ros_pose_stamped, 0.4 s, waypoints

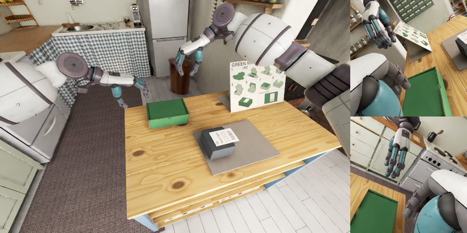R 803 -209 273, 1 13 -99, 17 98 13, 29, tips 22 32 153, 30 81 155, 6 81 155. L 736 57 197, 7 -25 -97, -25 93 -26, 87, tips 22 -4 153, 30 -112 155, 6 -112 155. Base. Head -13 45. Camera 221 -17 573, 69 -16 -71, -22 -97 0
right_pose: {position: {x: 0.8033, y: -0.2087, z: 0.2730}, orientation: {x: -0.087, y: -0.994, z: -0.065, w: 0.001}}
right_gripper: {position: 0.0287}
right_thumb: {thumb_x: 0.0215, thumb_y: 0.0319, thumb_z: 0.1531}
right_index: {index_x: 0.0296, index_y: 0.0811, index_z: 0.1548}
right_middle: {middle_x: 0.0055, middle_y: 0.0810, middle_z: 0.1547}
left_pose: {position: {x: 0.7356, y: 0.0567, z: 0.1973}, orientation: {x: -0.130, y: 0.983, z: -0.128, w: 0.017}}
left_gripper: {position: 0.0871}
left_thumb: {thumb_x: 0.0216, thumb_y: -0.0044, thumb_z: 0.1531}
left_index: {index_x: 0.0299, index_y: -0.1117, index_z: 0.1547}
left_middle: {middle_x: 0.0057, middle_y: -0.1119, middle_z: 0.1547}
base: {forward: 0.0000, left: 0.0000, turn_left: 0.000}
head: {pan: -0.226, tilt: 0.790}

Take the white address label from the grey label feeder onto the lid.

right_pose: {position: {x: 0.7841, y: -0.2370, z: 0.2985}, orientation: {x: -0.097, y: -0.992, z: -0.083, w: 0.000}}
right_gripper: {position: 0.0053}
right_thumb: {thumb_x: 0.0215, thumb_y: 0.0446, thumb_z: 0.1532}
right_index: {index_x: 0.0296, index_y: 0.0697, index_z: 0.1544}
right_middle: {middle_x: 0.0055, middle_y: 0.0711, middle_z: 0.1543}
left_pose: {position: {x: 0.7358, y: 0.0553, z: 0.1962}, orientation: {x: -0.131, y: 0.983, z: -0.126, w: 0.014}}
left_gripper: {position: 0.0868}
left_thumb: {thumb_x: 0.0214, thumb_y: -0.0052, thumb_z: 0.1531}
left_index: {index_x: 0.0298, index_y: -0.1116, index_z: 0.1547}
left_middle: {middle_x: 0.0050, middle_y: -0.1114, middle_z: 0.1551}
base: {forward: 0.0001, left: -0.0002, turn_left: 0.000}
head: {pan: -0.229, tilt: 0.790}
